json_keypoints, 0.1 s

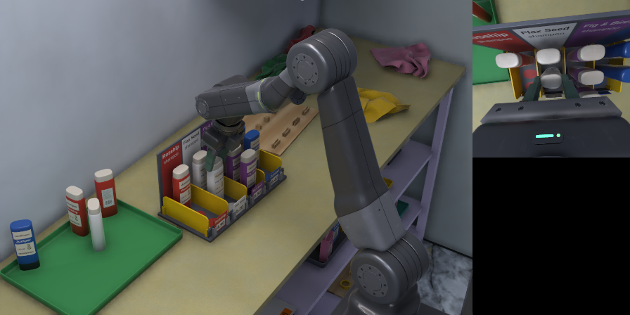R 598 -157 140, 26 -1 -97, -6 -100 0, 42. Base. Camera -276 1054 1212, 45 -68 -58, -83 -56 0
{"arm": {"points": [566.5, -155.0, 256.3, 599.4, -125.7, 140.4, 595.8, -187.9, 140.3]}, "base": [0.0, 0.0, 0.000]}

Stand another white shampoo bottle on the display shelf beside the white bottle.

{"arm": {"points": [566.2, -154.9, 255.4, 599.5, -119.8, 139.5, 595.2, -193.9, 139.5]}}
